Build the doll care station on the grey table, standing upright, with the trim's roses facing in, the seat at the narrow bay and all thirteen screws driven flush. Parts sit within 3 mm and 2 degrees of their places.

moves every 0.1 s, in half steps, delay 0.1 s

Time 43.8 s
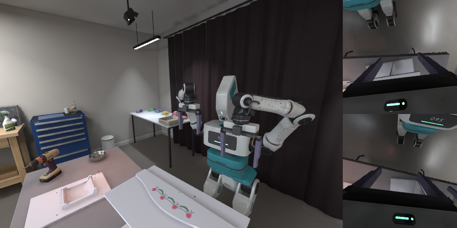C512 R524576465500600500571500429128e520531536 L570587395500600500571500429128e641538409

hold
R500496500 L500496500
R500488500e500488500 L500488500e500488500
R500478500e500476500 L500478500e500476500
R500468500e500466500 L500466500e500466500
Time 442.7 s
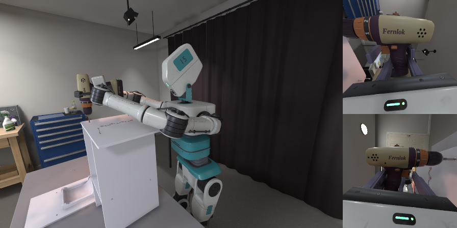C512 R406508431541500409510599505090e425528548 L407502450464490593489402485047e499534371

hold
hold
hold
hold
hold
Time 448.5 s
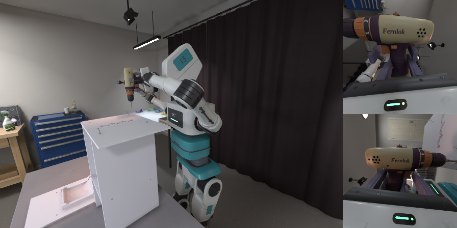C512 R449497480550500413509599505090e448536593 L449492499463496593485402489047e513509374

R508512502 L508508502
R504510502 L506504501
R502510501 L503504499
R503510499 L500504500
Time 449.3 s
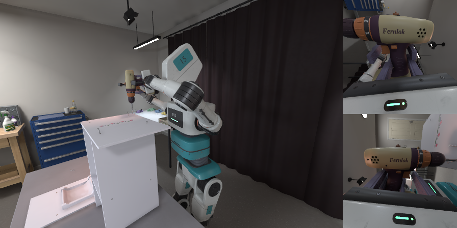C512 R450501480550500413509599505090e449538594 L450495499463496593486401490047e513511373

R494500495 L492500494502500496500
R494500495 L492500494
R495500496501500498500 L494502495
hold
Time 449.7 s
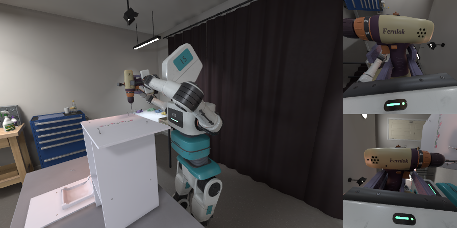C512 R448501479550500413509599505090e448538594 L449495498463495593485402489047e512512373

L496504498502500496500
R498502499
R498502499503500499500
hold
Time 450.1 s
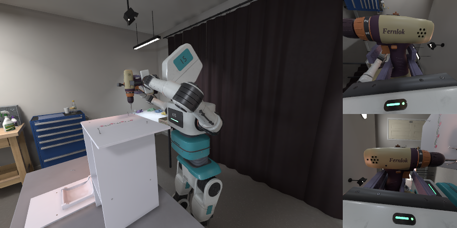C512 R448501479550500413510599506090e448538593 L448495498463495593486402489047e512512373

hold
hold
hold
hold
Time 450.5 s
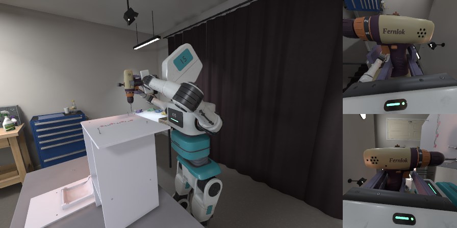C512 R448501479550501413510599506090e448537593 L448495498463495593486402490047e512512373

R498500499
hold
hold
hold
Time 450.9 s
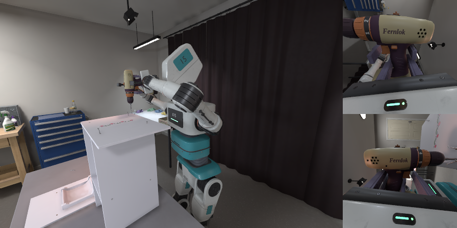C512 R448501479550501413510599506090e448537593 L448496498463496593486402490047e512512373

R504500502 L504498502
R507500504 L507498504
L507498504
hold
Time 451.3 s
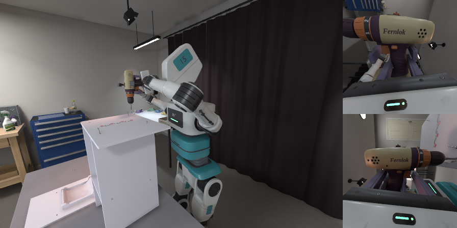C512 R449501479550500413510599506090e449538594 L449496499463496593486401490047e512512373

hold
hold
hold
hold
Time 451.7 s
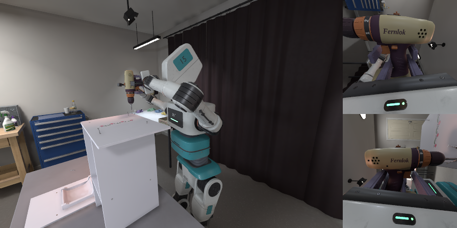C512 R449501479550501413510599506090e449538594 L449496499463496593486402490047e512512373

R504500500
L502496501502500496500
R504500502
hold
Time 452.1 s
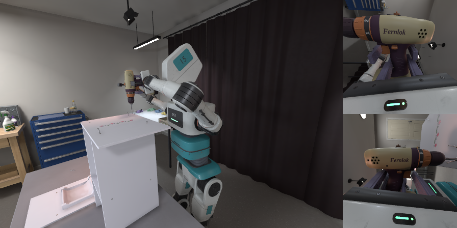C512 R449501479550501413510599506090e449538594 L449496499464496593485402490047e512512373

hold
L503496499
R500500500500500500460
R500500500500500500460
R503500499500500500460
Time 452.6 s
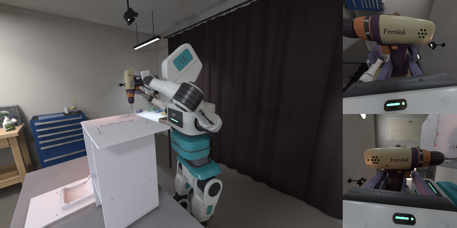C512 R449501479550501413510599506090e449538594 L449496499464496593485402490047e512512373

R503500499500500500460
R499512497501500498490
R497508496501500498490
R499508497501500498490
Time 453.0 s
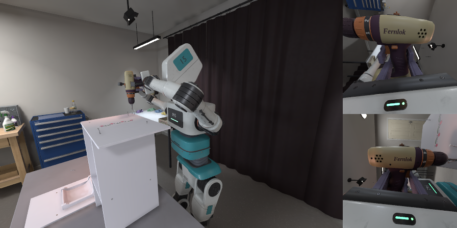C512 R449500480549500413509599505060e449538594 L449497499463496593484402489047e512512373

R500510496502500496490
R498514495 L503496499
R498516495 L502500501502500496500
R498518495 L503502499
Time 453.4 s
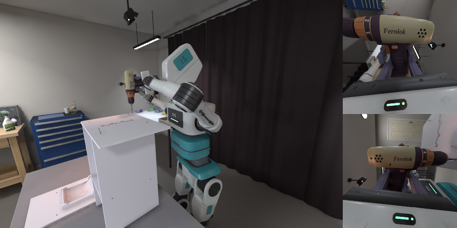C512 R450500480549500413509599505060e449538594 L449497499463496593485402489047e512512373

R497524496 L502506501
R496502498502500496500 L496498498499500497500
R494502495 L496496498503500495500
R495502496 L496496498
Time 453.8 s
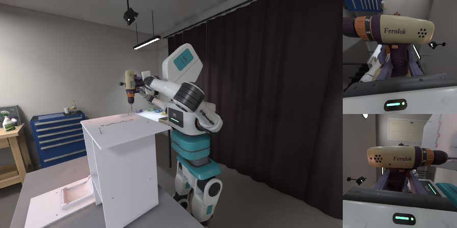C512 R450500480549500413508600504060e449538594 L450497499463496593486401490047e512512372

hold
hold
R499504497502500496500
R500500500500500500500
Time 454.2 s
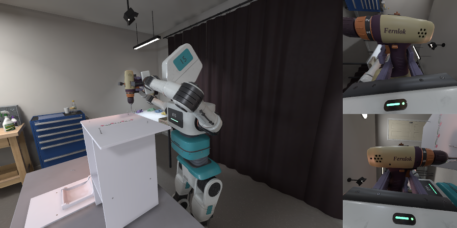C512 R450500480549500413508600505060e449538594 L449497499463496593486402490047e512512372

hold
hold
hold
R501500498500500500530
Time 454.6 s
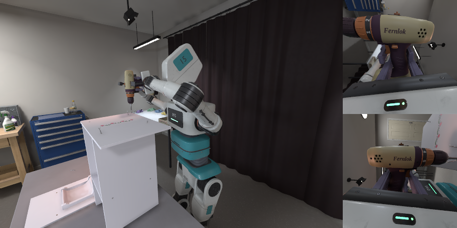C512 R450500480549500413508600505060e449538594 L449497499463495593486402490047e512512372

hold
hold
hold
hold
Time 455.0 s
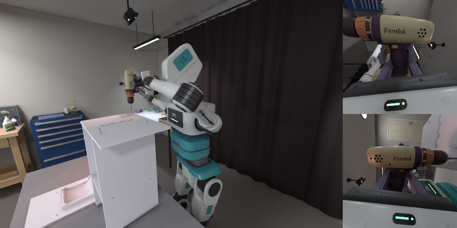C512 R449500480549501413508600506066e449538594 L449496499463495593486402489047e512512372

hold
hold
hold
hold
hold
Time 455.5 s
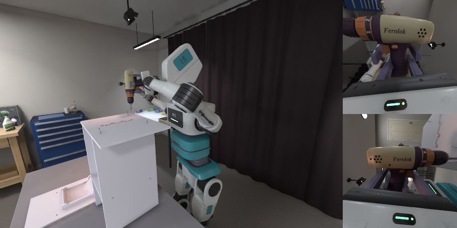C512 R449500480549500413508600505090e449538594 L449497499463495593486401489047e512513372

hold
hold
hold
hold
hold
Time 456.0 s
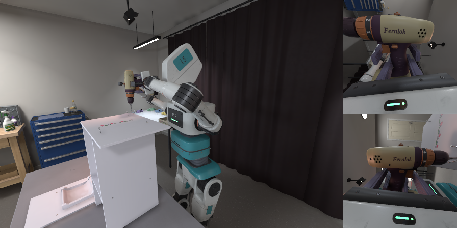C512 R449500480549500413508600505090e449538594 L449497499463495593487401489047e512513372

hold
hold
hold
R500486496504500493500 L503480495505500489500
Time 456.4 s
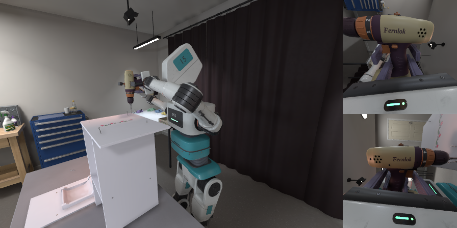C512 R449500480549500413508600505090e449538594 L449497499463495593487401489047e512513372

R498476490506502492500 L502464492508500488500
R500482491 L505464494506500492500
R502494496500504500500
R500502500497504501500 L503490499501500503500
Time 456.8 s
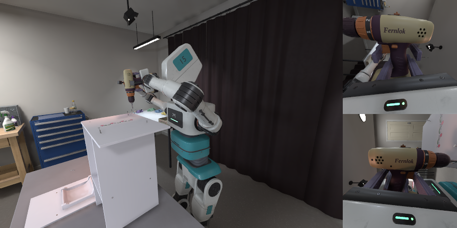C512 R449496478548501412512599508090e448536593 L449493498463494593480403486047e513511373

R496504498496504503500 L498494499
R498504499497502501500
hold
hold
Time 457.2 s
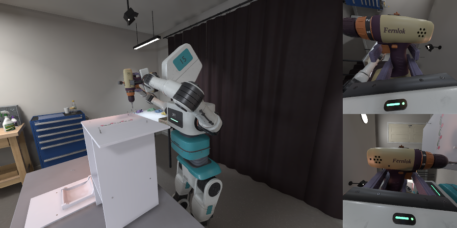C512 R448497478546500411511599506090e449537594 L449492498464493593480403485047e513512372

hold
hold
hold
hold
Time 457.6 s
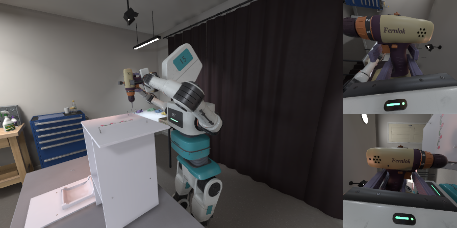C512 R448497478546500411512599506090e449537594 L449492498464493593480403485047e513512372

hold
hold
hold
hold
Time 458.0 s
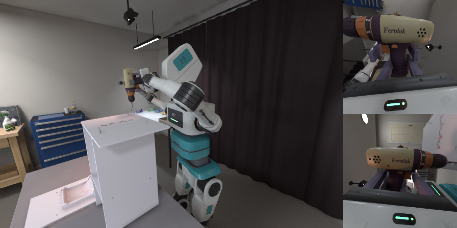C512 R448497478546500411512599506090e449537594 L449492498464493593480403485047e513512372

hold
hold
R500472500 L502474501
R496446507 L502456501
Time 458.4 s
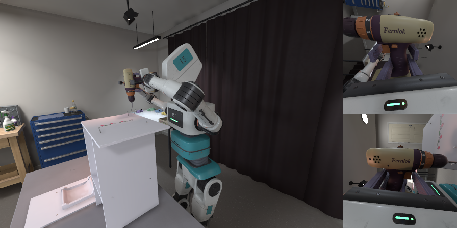C512 R448495478546500411512599506090e448536593 L449491498464493593480403485047e513511373

R483454539 L503450499
R467474573 L504460500
R455488592 L500472500
R454498589
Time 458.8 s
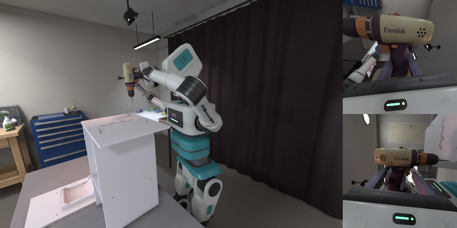C512 R442488492546500411511599506090e449537594 L449483498464494593480403486047e516506375

R462500573
R474500552
R489500528
hold
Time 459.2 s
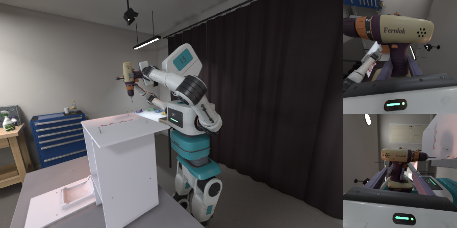C512 R435488504546500411512599506090e450539595 L449483498464493593480403485047e515506375

R503500499 L502494501
hold
hold
hold
hold
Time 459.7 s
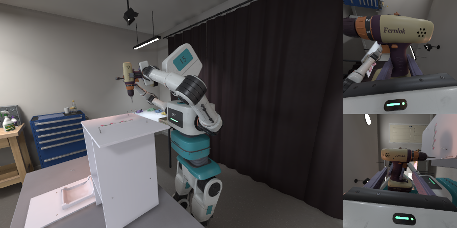C512 R435488504546500411512599506090e450539595 L449483498464493593480403485047e515506375

R501498498
hold
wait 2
R499536506506502496460
R495576511513504491460
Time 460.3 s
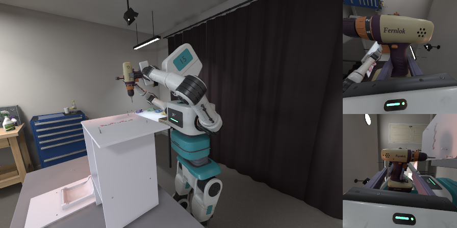C512 R435489503546500411512599506090e451540596 L449483498464493593480403485047e515506375

R488606512520506486460
R482624509529508481500
R475632501536508477460
R470632494542510474479
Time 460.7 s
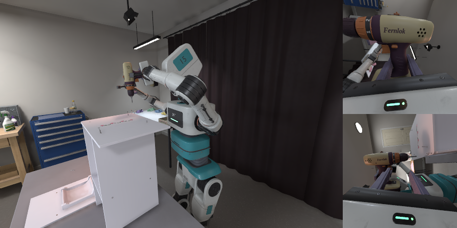C512 R432510506542508410523595519056e455547600 L449483498464493593480403485047e515506375

R468632489545512471500
R465632485546512469500
R463632484548512470500e483488489 Le502498501
R464630482551512469500
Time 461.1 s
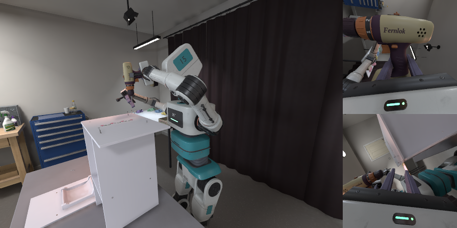C512 R424543503539531413548574548035e455548600 L449483498464493593480403485047e515506375

R469628482551514469500
R472632484552514467500
R479632488549514468500
R487630491545514471500
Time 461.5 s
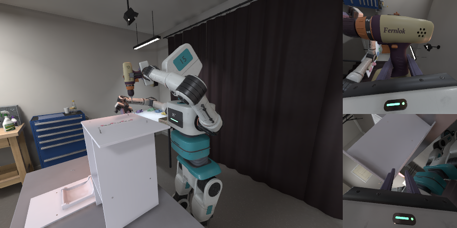C512 R418568500541550424565542563035e449546596 L449483498464493593480403485047e515506375

R495620496541512476500e468488469
R504606502534510481500
R506582505524506487500
R509558504516504490500
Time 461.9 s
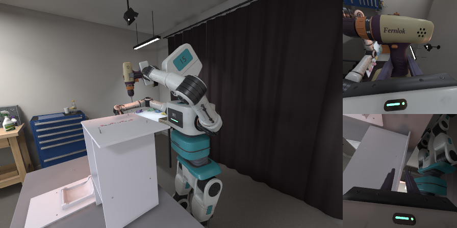C512 R416595499547562437576508565035e442544589 L449483498464493593480403485047e516506375

R505530503
hold
hold
hold
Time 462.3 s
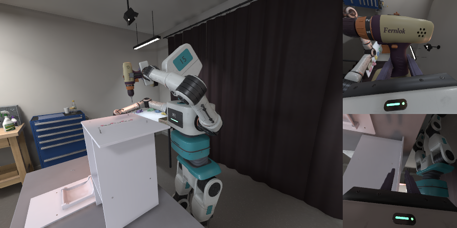C512 R417603499548565441577500563035e441545588 L449483498464493593480403485047e515506375

hold
hold
hold
R509510491
R518520482
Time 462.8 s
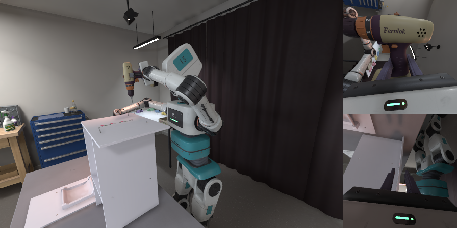C512 R417603499548565441577500563035e441545588 L449483498464493593480403485047e515506375

R520522478500502500500
R518520478
R517520479
R518522482
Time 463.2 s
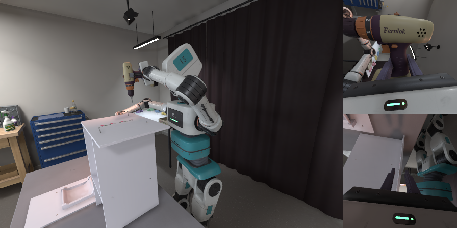C512 R422608494548564441578500563035e440546587 L449483498464493593480403485047e515506375

R516522481500500500500
R516518481
R510510489
R504504497
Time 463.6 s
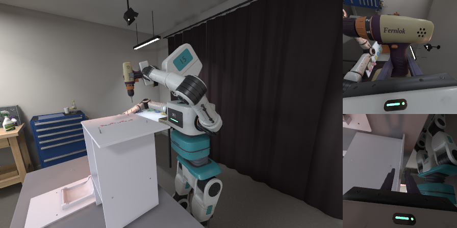C512 R424612490548564441578500563035e438547586 L449483498464493593480403485047e515506375

hold
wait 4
R500498500500500500465
hold
hold
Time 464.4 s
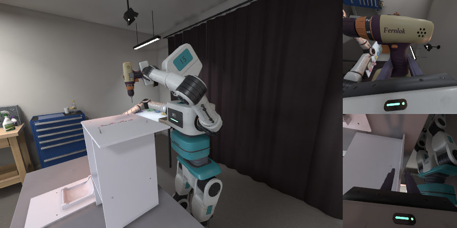C512 R424612490548564441578500563028e438547586 L449483498464493593480403485047e515506375

hold
hold
hold
R500500500
R496500503
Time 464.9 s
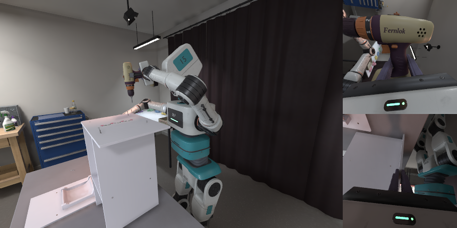C512 R424612491548564441577500563009e438547586 L449483498464493593480403485047e515506375

R496500507
R496500509
R498500513
hold
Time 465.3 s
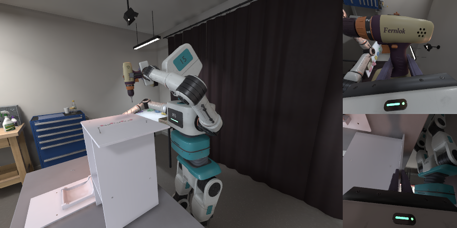C512 R424612491549564440578500563009e439547586 L449483497464493593480403485047e516506375

R500498513
hold
R499498511
R496498509
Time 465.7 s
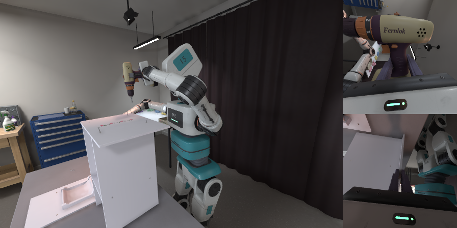C512 R424612491548564440578500562009e439547587 L449483497464493593480403485047e516506375

R494498508
R493498505
R493498505
R491498505
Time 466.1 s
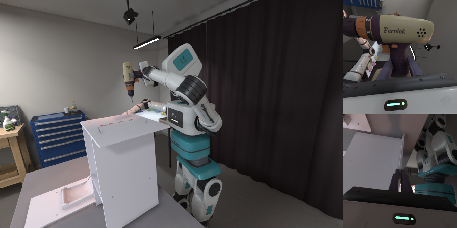C512 R424612491549564440578500563009e439547586 L449483497464493593480403485047e516506375

hold
R494498504
hold
R500498504
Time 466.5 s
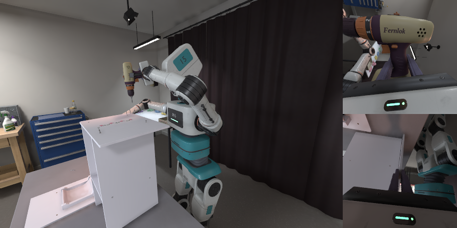C512 R423612491549563440577499563009e438547585 L449483498464493593480403485047e515506375

R500498504501500503521
hold
hold
hold
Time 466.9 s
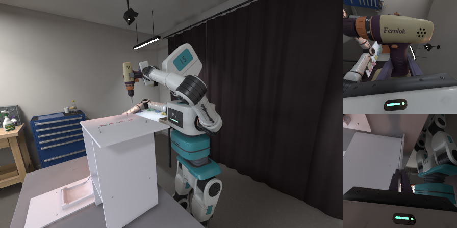C512 R424612491549564440578500563009e438547585 L449483498464493593480403485047e515506375

hold
hold
R503500499
hold
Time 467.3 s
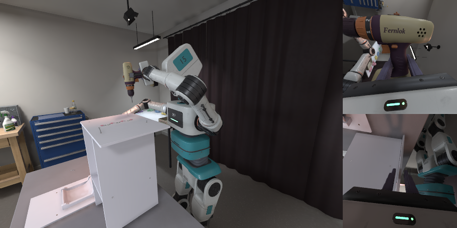C512 R423612492549564441578500563030e439547586 L449483498464493593480403485047e515506375

hold
R508530493
R513562486496500498500
R515576483495500496500e480520477
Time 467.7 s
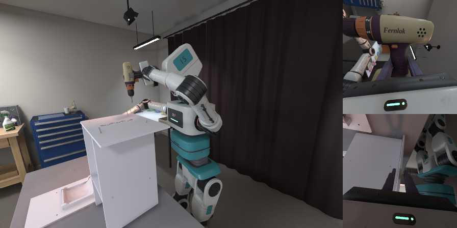C512 R424615491548564441577500563030e438548585 L449483498464493593480403485047e515506375

R516580481e479518474
R516582481496500498500
R516582481495500497500
R516580481495502497500
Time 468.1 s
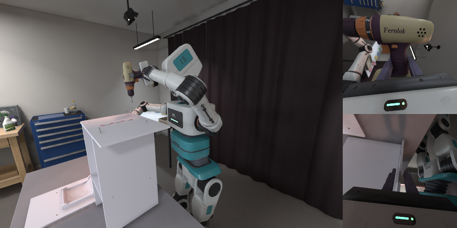C512 R427633487551561439577500564030e433553579 L449483498464493593480403485047e516506375

R518580482496502498500
R516580481496500498500
R516580481496500498500
R514570485496502498500
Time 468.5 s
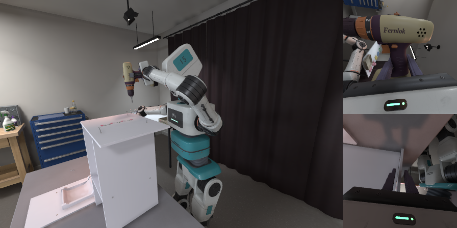C512 R431650483552557437577500564030e430564572 L449483498464493593480403485047e516506375

R511552487496502498500
R505528494
hold
hold
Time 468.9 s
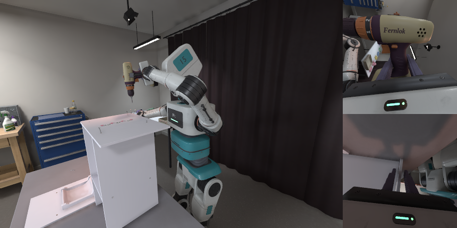C512 R433662480553555435578500563030e429572567 L449483498464493593480403485047e516506375

R502500501502500501470
R502500501
R500498500500500500500
R500498500
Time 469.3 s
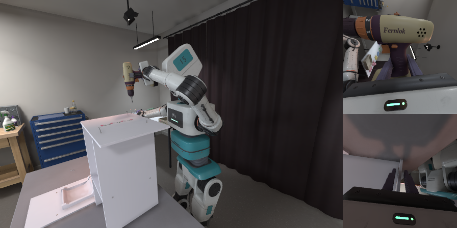C512 R433662480553555435578500563030e429572567 L449483498464493593480403485047e516506375

hold
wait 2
R499500502
R496500503
R493500505
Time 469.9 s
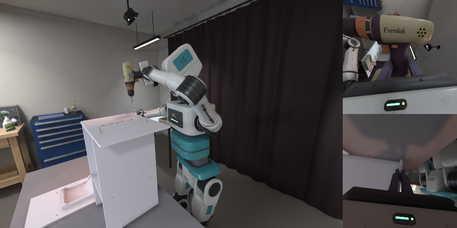C512 R433662480553555435578500563009e429572567 L449483498464493593480403485047e516506375

R490500506
R487500509
R484500510
R487500509
